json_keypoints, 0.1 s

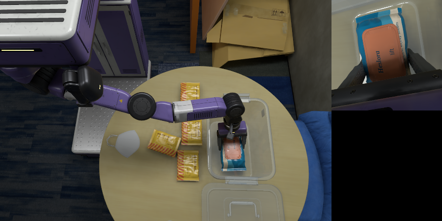R 466 732 37, 36 11 -92, 6 -99 -10, 89. Camera 773 517 1209, -38 -7 -92, -3 100 -6
{"arm": {"points": [422.8, 718.7, 148.1, 462.9, 786.3, 42.4, 469.8, 678.1, 31.9]}}

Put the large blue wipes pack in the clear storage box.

{"arm": {"points": [422.3, 718.9, 149.3, 461.9, 797.1, 44.7, 470.2, 667.9, 32.1]}}
